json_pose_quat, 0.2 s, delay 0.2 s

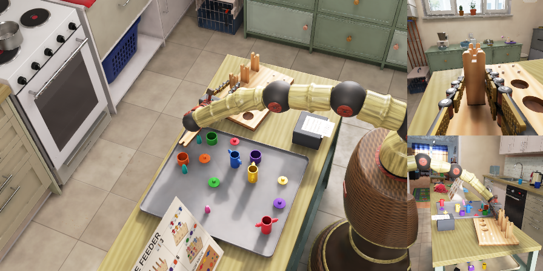R 633 -464 85, -53 -84 -15, -85 53 0, 36. Base. Camera 557 1012 1580, 9 -63 -77, -100 -6 -7
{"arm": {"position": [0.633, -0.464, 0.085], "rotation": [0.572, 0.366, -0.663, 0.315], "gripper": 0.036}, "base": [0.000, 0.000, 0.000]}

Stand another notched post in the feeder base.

{"arm": {"position": [0.632, -0.463, 0.075], "rotation": [0.573, 0.366, -0.659, 0.320], "gripper": 0.027}}
